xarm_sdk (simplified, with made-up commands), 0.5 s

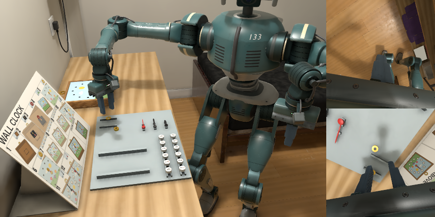R 458 -386 105, 0 0 -100, 99 -17 0, 34. L 421 260 148, -1 0 -100, -8 -100 0, 0. Base. Camera 1197 288 690, -74 -43 -52, -48 87 -3
right.set_servo_cartesian([458.2, -385.7, 104.8, 179.7, -0.1, 80.5])
right.set_gripper_position(263)
left.set_servo_cartesian([421.1, 259.9, 147.6, 179.8, 0.4, -4.6])
left.set_gripper_position(0)
base.move(0.0, 0.0, 0.0)

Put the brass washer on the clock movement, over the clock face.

right.set_servo_cartesian([408.9, -431.3, 54.7, 179.8, 0.2, 103.5])
left.set_servo_cartesian([421.1, 260.0, 147.5, 179.8, 0.4, -4.6])
